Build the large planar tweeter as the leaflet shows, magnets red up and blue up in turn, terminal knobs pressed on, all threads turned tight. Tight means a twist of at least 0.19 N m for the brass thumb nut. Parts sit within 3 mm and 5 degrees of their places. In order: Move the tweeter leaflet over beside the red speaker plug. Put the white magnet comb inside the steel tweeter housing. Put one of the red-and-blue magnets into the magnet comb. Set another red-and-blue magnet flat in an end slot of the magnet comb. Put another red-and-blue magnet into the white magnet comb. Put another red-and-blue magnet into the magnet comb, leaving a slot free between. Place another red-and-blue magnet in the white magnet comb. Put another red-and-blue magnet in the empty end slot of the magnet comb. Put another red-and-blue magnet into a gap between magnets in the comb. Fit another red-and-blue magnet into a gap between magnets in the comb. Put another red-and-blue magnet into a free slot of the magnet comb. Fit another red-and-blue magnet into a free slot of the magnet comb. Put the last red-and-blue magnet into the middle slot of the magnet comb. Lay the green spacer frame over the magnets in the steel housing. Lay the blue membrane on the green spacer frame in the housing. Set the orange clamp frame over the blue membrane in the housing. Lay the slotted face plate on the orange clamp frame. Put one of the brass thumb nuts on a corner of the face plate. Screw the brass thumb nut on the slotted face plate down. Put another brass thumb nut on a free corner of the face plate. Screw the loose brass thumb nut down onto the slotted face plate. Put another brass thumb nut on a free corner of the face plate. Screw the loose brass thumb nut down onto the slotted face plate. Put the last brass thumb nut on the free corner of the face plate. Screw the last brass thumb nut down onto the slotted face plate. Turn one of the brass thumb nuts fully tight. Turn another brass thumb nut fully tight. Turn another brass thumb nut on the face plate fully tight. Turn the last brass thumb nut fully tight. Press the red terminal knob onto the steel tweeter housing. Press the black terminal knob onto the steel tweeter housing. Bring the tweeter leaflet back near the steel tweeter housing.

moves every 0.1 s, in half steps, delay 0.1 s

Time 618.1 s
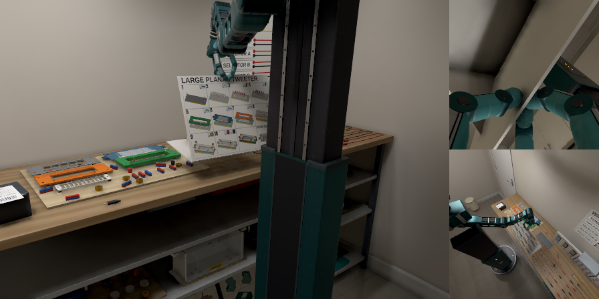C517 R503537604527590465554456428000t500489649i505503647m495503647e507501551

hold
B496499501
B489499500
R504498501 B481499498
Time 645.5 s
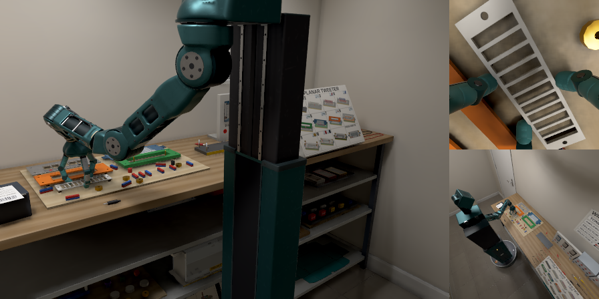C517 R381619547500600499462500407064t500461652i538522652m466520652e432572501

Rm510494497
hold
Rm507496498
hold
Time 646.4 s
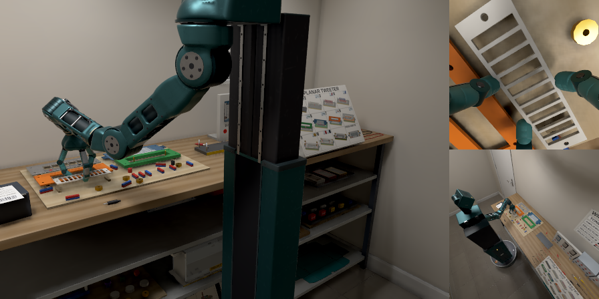C517 R380609546501600500468500405061t500463651i538522653m469518651e431570501

R470450461500450500500
R465480456500442500500
R462496453500438500500
R465500456500442500500
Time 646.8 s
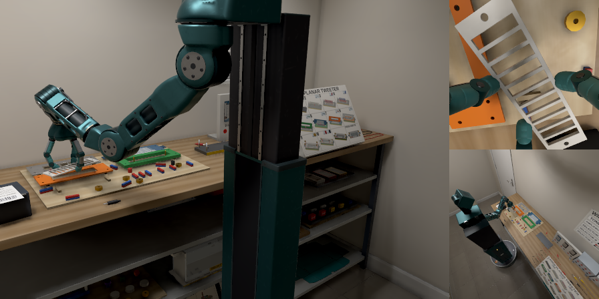C517 R373603537501600500510500401061t500463651i538522653m469518651e430572496

R472500466500454500500
R482500475499468501500
R492500488499482501500
R497500497
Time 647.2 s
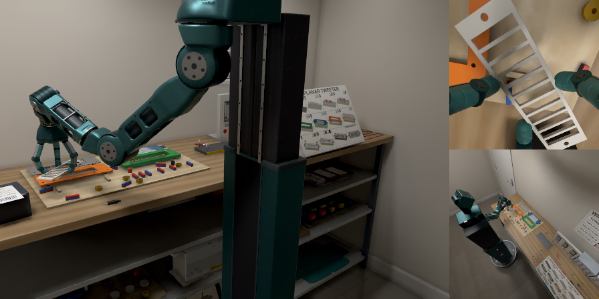C517 R369603531501600500536500407061t500463651i538522653m469518651e430573494

hold
R500500500
hold
B495500499
B485500498
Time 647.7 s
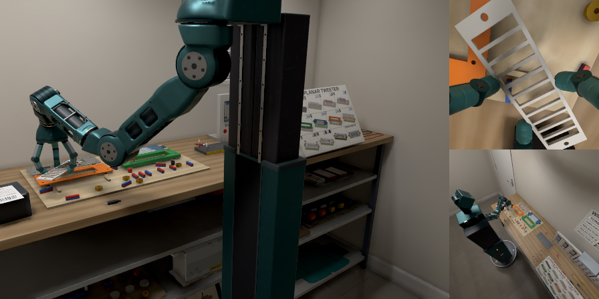C517 R368603531501600500536500407061t500463651i538522653m469518651e431573494

B474500496
B464500495
B455500493
B448500492
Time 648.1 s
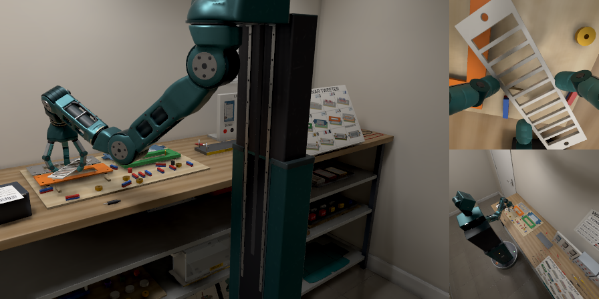C517 R379603540501600500535500406061t500463651i538522653m469518651e443573504

B442501491
B437501490
B434501491
B433501492
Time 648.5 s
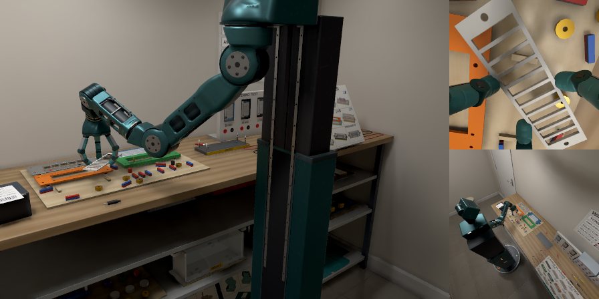C517 R402603559501600500532500405061t500463651i538522653m469518651e465573521

B433501492
B436500492
B440500492
B446500492
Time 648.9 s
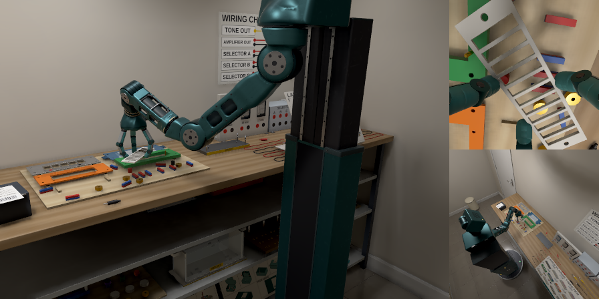C517 R428603578501600500530500405061t500463651i538522653m469518651e489573538

B453500492
B462500494
B471500495
B481500498
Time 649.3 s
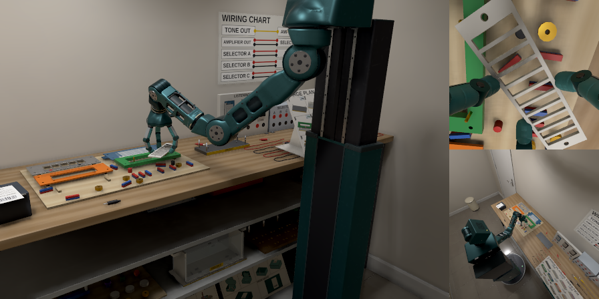C517 R445603591500600500528500404061t500463651i538522653m469518651e504573549

B492500499
B499500495
B501500485
B501500472
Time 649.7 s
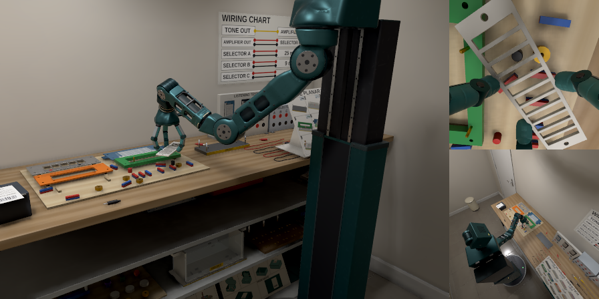C517 R449603594501600500526500404061t500463651i538522653m469518651e507573551

R502500504 B500500459
R504498505 B500500449
B500500440
R502500501 B500500433
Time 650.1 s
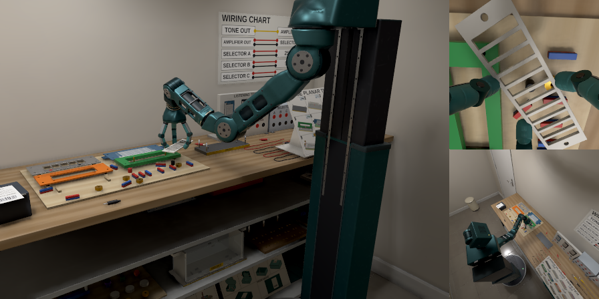C517 R458603611501600500513500401061t500463651i538522653m469518651e510573562

R500500500500502500500 B500500428
B500500425
B500500424
R502500501 B500500424
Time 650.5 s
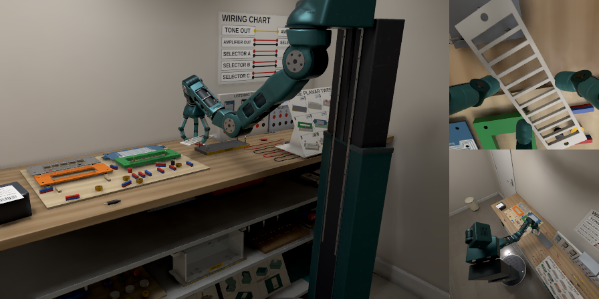C517 R478603636501600500490500400061t500463651i538522653m469518651e518573577

B500500427
B500500432
B500500439
B500500447
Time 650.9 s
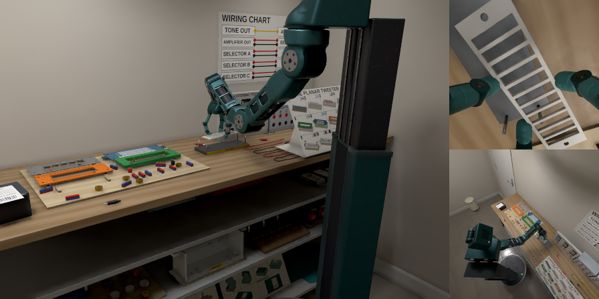C517 R503603656500600499469500405061t500463651i538522653m469518651e529573589

B500500458
R498500498 B500500469
B500500481
R496498498
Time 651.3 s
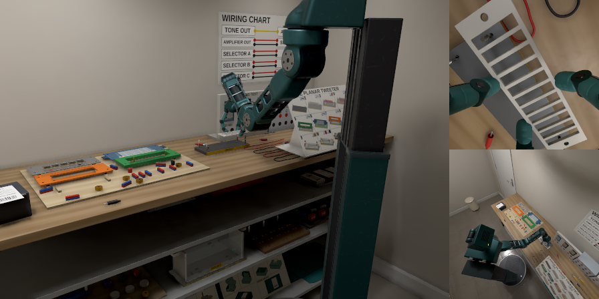C517 R517603664500600499459499409061t500463651i538522653m469518651e534573593

hold
hold
R500500498500498500500
hold
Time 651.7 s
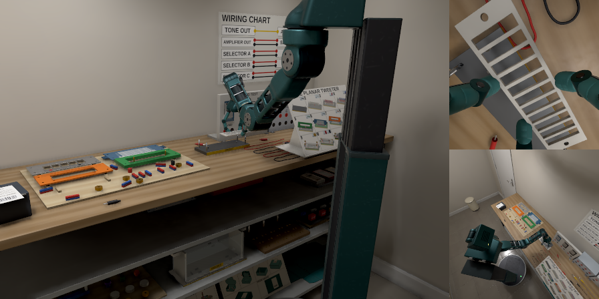C517 R518603664500600499458500409061t500463651i538522653m469518651e535573594

R500500500
hold
hold
R496502500
R482510503
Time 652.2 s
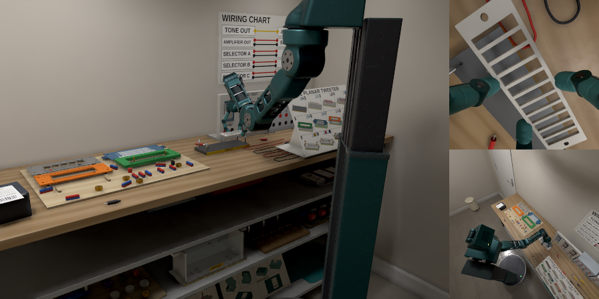C517 R518603664500600499459500409061t500463651i538522653m469518651e535573594

R464520505
R446530508498498498500
R436536511
R440536510500498498500
